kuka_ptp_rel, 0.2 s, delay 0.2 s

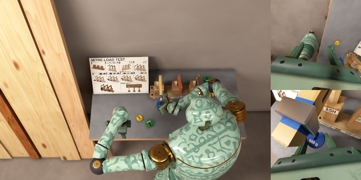R joints 61 21 -97 110 45 -100 -59, 439 -27 129, 64 8 -76, 13 -99 1, 55. L joints 83 71 -75 130 136 -122 -24, 333 301 310, -6 0 -100, 83 -56 -5, 78. Torso joints 420. Base. Camera -291 501 1961, 44 -21 -87, -50 -86 -5

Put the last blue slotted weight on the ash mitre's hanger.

R: PTP_REL {A1 -0.15, A2 0.01, A3 -0.13, A4 -0.24, A5 -0.33, A6 0.34, A7 -0.08}
R: GRIP(45.3)
L: PTP_REL {A1 0.00, A2 -0.09, A3 -0.02, A4 -0.11, A5 0.00, A6 -0.03, A7 -0.01}
